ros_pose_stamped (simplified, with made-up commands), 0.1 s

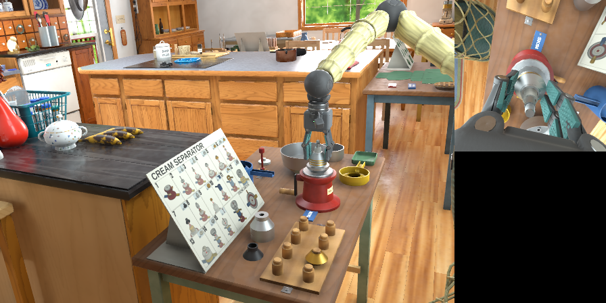R 588 -51 179, 1 0 -100, 100 4 1, 54. Base. Camera 206 1205 668, 47 -82 -34, -88 -48 -7
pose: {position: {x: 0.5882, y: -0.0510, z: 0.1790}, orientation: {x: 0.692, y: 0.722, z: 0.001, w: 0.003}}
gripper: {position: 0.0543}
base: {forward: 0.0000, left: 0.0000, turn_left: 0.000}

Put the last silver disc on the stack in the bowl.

pose: {position: {x: 0.5884, y: -0.0512, z: 0.1789}, orientation: {x: 0.692, y: 0.721, z: 0.001, w: 0.004}}
gripper: {position: 0.0664}
